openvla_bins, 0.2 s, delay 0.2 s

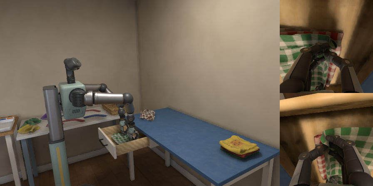R -49 454 1775, 16 95 28, -87 27 -41, 0, tips 0 -4 141, 23 7 144, 0 14 146, -23 7 145. L -150 420 1961, 18 96 24, 87 -26 43, 1, tips 0 3 142, 23 -1 143, 0 -16 147, -23 -7 145. Base. Camera 1559, -5 -98 -21

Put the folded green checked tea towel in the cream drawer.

128 128 128 128 128 128 0 128 128 128 128 128 128 128 128 128 128 128 128 128 128 128 128 128 128 0 128 128 128 128 128 128 128 128 128 128 128 128 128 128 128
